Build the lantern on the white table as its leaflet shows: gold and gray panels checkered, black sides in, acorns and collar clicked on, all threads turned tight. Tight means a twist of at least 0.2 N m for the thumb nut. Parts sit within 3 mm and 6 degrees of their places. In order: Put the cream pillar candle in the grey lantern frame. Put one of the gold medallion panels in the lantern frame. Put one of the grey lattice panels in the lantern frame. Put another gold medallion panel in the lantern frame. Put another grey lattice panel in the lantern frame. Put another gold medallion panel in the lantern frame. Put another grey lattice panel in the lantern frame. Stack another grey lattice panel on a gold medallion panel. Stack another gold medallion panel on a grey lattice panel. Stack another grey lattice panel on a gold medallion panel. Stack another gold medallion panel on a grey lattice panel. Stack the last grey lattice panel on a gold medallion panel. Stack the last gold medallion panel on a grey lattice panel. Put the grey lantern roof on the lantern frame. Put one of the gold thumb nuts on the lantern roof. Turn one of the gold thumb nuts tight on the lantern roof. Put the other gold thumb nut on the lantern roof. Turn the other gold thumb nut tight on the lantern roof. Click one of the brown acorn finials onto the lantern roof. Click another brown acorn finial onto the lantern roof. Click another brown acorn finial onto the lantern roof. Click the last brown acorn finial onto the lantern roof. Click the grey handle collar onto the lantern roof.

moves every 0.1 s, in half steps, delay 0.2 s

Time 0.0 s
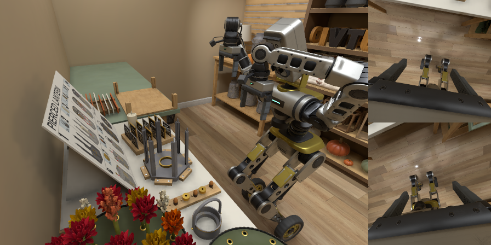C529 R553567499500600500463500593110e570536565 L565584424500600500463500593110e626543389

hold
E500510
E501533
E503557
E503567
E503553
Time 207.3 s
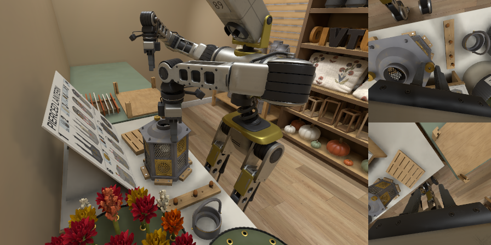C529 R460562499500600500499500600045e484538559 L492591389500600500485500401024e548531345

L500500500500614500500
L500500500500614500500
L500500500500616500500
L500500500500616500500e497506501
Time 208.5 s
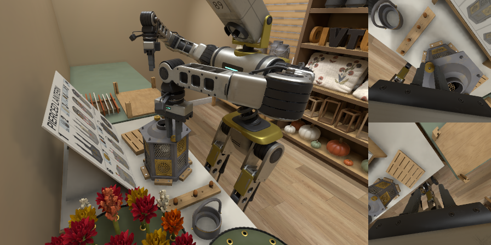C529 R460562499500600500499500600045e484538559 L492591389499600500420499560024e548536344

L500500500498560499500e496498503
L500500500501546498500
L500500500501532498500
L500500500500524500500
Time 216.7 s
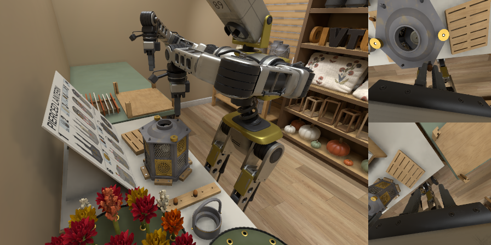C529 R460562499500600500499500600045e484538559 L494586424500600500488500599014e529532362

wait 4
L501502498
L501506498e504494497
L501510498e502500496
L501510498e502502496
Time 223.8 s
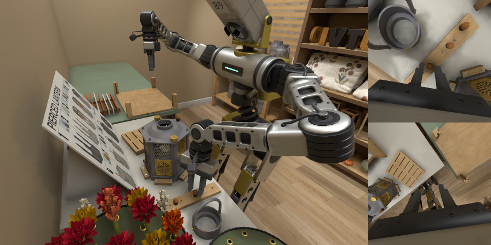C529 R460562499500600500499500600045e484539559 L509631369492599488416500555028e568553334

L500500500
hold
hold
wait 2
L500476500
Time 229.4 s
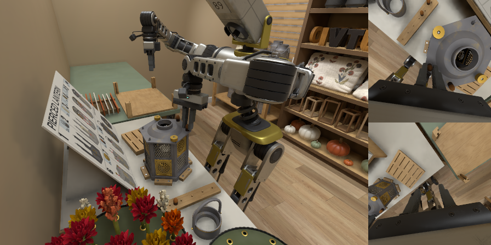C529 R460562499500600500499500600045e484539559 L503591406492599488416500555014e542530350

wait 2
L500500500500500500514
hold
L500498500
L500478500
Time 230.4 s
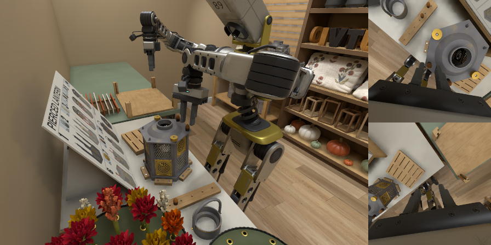C529 R460562499500600499499501600045e484539559 L502583404492599488416500555028e544527349

L476494386508498493500
L473512383508500493500
L474524385508500493500
L476548398507500495500
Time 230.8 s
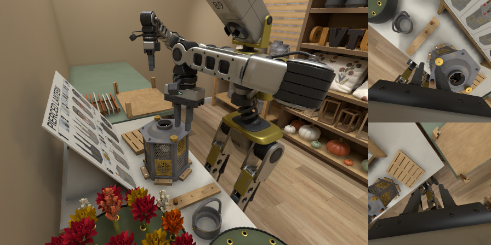C529 R460562499500600499499501600045e484539559 L498580384496600494416500554028e554530342

L481574414506500497500
L486600442504500497500e510542490
L492616468e497542496
L497618489
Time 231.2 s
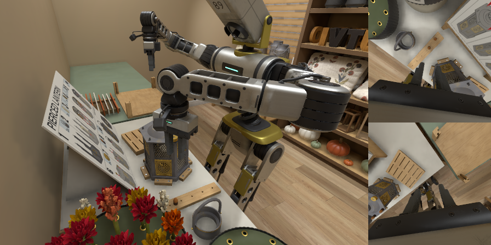C529 R460562499500600499499501600045e484539559 L494595362500600500416500554028e561540337

L498610499
L499592502
L501572503
L502544501
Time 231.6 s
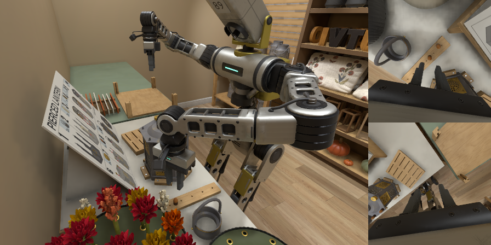C529 R460562499500600500499500600045e484539559 L493616360500600500416500554028e560548337

L500520500
L498506499
L500502500
hold
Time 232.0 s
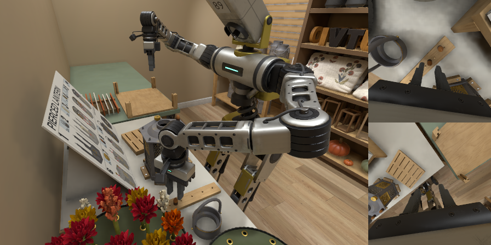C529 R460562499500600500499500600045e484539559 L493624361500600500416500554028e559552337

hold
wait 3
L500516500
L501532503500502500500
L501536503
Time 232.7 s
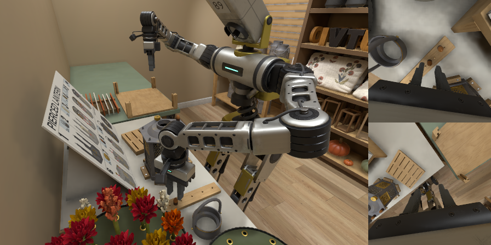C529 R460562499500600500499500600045e484539559 L493625360500600500416500554028e559553337

L500528500
L500516500
L500504500500500500472
L500500500
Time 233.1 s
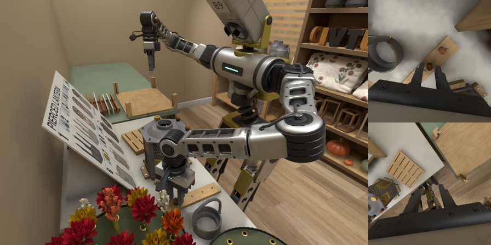C529 R460562499500600500499500600045e484539559 L493632361500600500416500555028e558556338

L500502500
hold
hold
L500472500
L500440500
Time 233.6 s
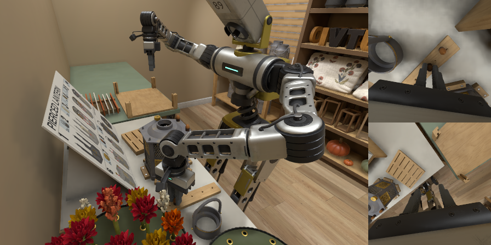C529 R460562499500600500499500600045e484539559 L493632361500600500416500555014e558556338

L500404500
Re500500500 L500382500e510444494
L499368502e511438497
L498368504e504444502
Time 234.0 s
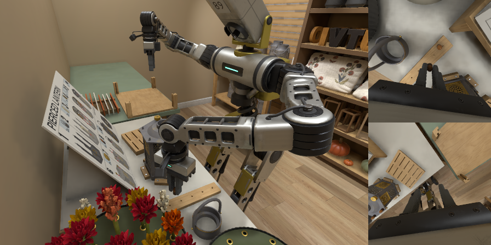C529 R460562499500600500499500600045e484539559 L493617361500600500416500555014e560551337

L493370512e492444510
L484376525
L467394552
L449420579
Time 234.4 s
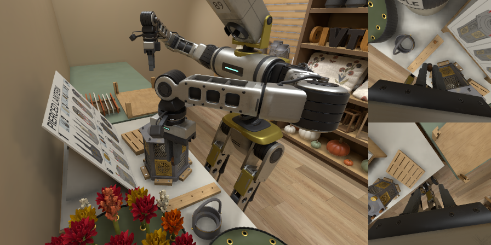C529 R460562499500600500499500600045e484539559 L492588362500600500416500555014e561538337

L436452600
L431476608
L428492614
L429504612e419490585
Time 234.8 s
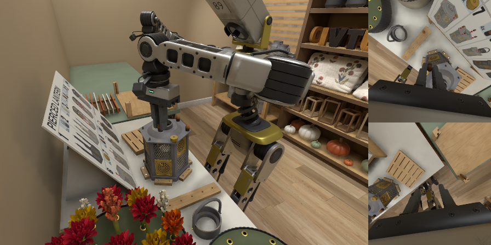C529 R460562499500600500499500600045e484539559 L481573380501600500416501555014e547530346

L434524603
L445542588
L464556558
L481558526
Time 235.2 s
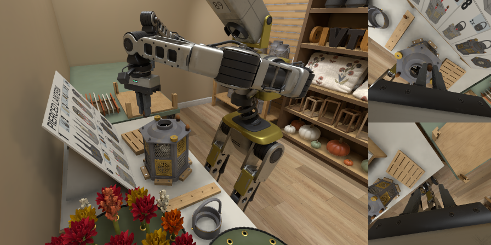C529 R460562499500600500499500600045e484539559 L466576403501600500416501555014e529528364

L493542505
L499522502502500501500
L500508500
hold
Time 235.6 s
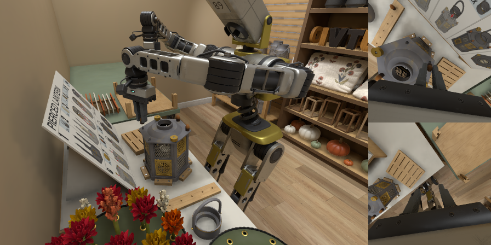C529 R460562499500600500499500600045e484539559 L462585409500600500416500555014e523533370

hold
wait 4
L501502498
L501506498
L502510501
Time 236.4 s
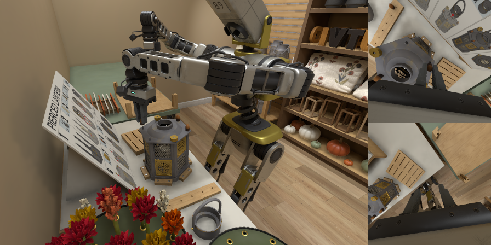C529 R460562499500600500499500600045e484539559 L462586409500600500416500555014e523534370

L502512501
L500512500499500502500
L500512500
L500510500
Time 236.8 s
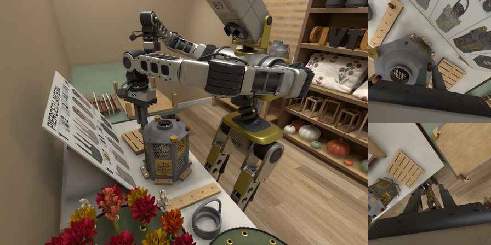C529 R460562499500600500499500600045e484539559 L463588409500600500416500555014e523535369

L500510500
L500512500
L500512500
L500514500
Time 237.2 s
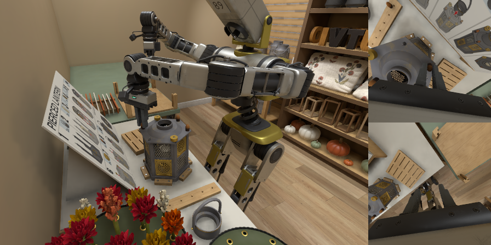C529 R460562499500600500499500600045e484539559 L463590409499600500416500555014e523536369

L500520500
L500522500
hold
hold
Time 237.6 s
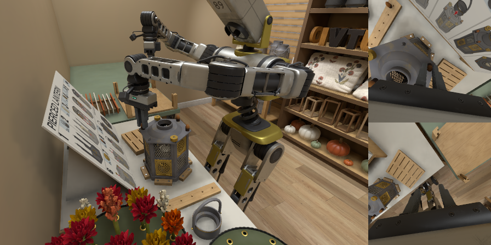C529 R461562499500600499499501600045e484539559 L462591409499600500416499555014e523536369

L501508498
L503498499
L503496499
hold
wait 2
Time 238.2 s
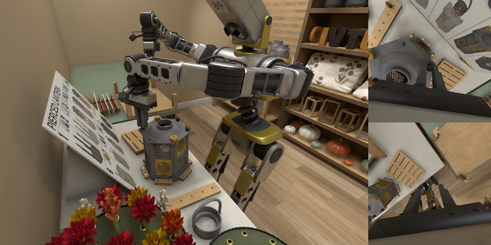C529 R460562499500600500499500600045e484539559 L462591409499600500416499555014e523536369

L500500500500500500500
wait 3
L500500500500500500514
hold
hold
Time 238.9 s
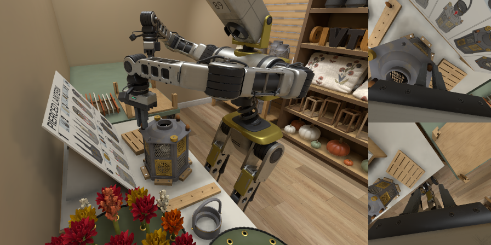C529 R460562499500600500499500600045e484539559 L462591408499600500416499555014e523536369

hold
L500498500
L503474499
L503444495499500497500
L513440459497504501500
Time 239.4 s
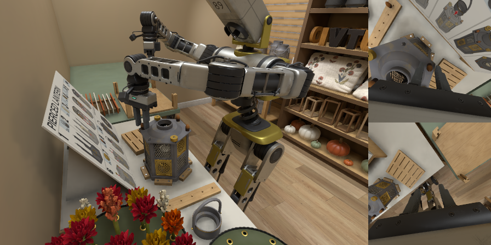C529 R460562499500600500499500600045e484539559 L462591408499600500416499555028e523536369

L530456416494508503500
L541476383493510505500
L544494374493512505500
L545508372493512505500
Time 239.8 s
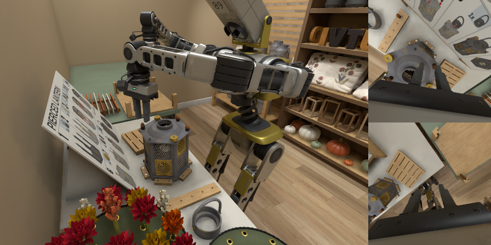C529 R460562499500600499499501600045e484539559 L467579396497600497418500558028e532530359

L545516372493510505500
L542536377493510505500
L538558389493510505497
L529588418494508503500e552538464
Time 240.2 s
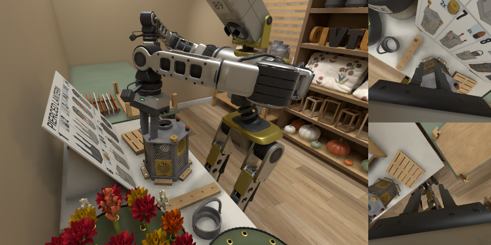C529 R460562499500600499499501600045e484539559 L477581369492599492423499564028e549534343

L517612448e529542480
L509626475
L503624490
L501604498
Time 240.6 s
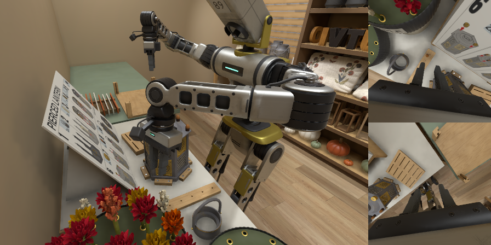C529 R460562499500600499499501600045e484539559 L482598354490599489427500568025e557540339

L501580503
L499548502499502502500
L500524500
hold
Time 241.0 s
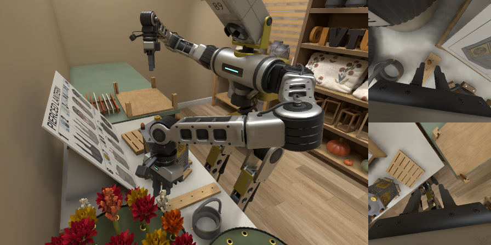C529 R460562499500600500499500600045e484539559 L483621353490599489426500568025e556550339

hold
hold
hold
hold
hold
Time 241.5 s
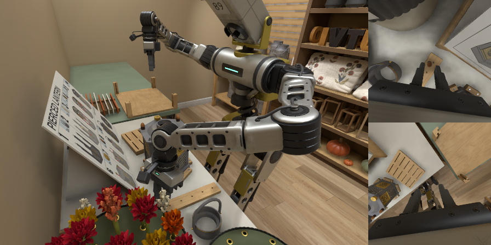C529 R460562499500600500499500600045e484539559 L483624353489599489427500568025e556552339

hold
L499518502
L499532502501498498500
L501536503
L500528500
L500518500
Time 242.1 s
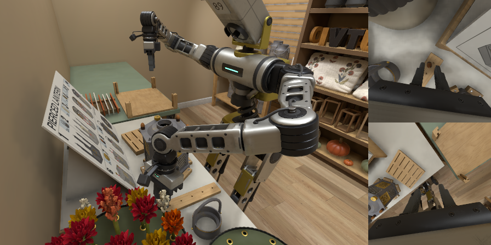C529 R460562499500600500499500600045e484539559 L483627353490599489427500568025e555553339

L500506500499500502475
hold
L500502500
hold
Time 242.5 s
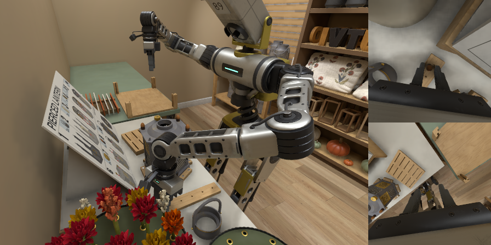C529 R460562499500600500499500600045e484539559 L483631353490599489426500568017e554555339

hold
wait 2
L500476500
L500446500
L500412500
